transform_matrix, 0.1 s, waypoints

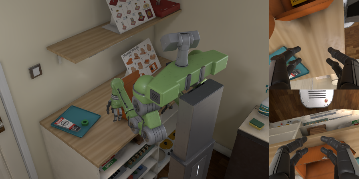R 298 -143 76, 25 12 -96, 2 99 13, 36, tips 19 -26 146, 18 26 147, -18 26 147, -18 -26 147. L 437 145 116, 4 13 -99, -98 20 -1, 74, tips 18 45 146, 18 -45 146, -18 -45 147, -18 45 147. Base. Camera -716 990 1357, 60 -54 -58, -67 -74 0
right matrix: -0.969 0.022 0.248 0.298 0.052 0.992 0.116 -0.143 -0.243 0.125 -0.962 0.076; gripper: 0.036; thumb: 0.019 -0.026 0.146; index: 0.018 0.026 0.147; middle: -0.018 0.026 0.147; ring: -0.018 -0.026 0.147
left matrix: -0.197 -0.980 0.036 0.437 -0.971 0.200 0.133 0.145 -0.137 -0.009 -0.990 0.116; gripper: 0.074; thumb: 0.018 0.045 0.146; index: 0.018 -0.045 0.146; middle: -0.018 -0.045 0.147; ring: -0.018 0.045 0.147
base: 0.000 0.000 0.000

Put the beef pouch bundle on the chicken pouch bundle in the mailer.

right matrix: -0.971 0.023 0.239 0.298 0.052 0.992 0.113 -0.143 -0.234 0.122 -0.965 0.076; gripper: 0.035; thumb: 0.019 -0.025 0.146
left matrix: -0.235 -0.971 0.036 0.452 -0.960 0.238 0.147 0.232 -0.151 0.000 -0.989 0.116; thumb: 0.018 0.046 0.146; index: 0.018 -0.045 0.147
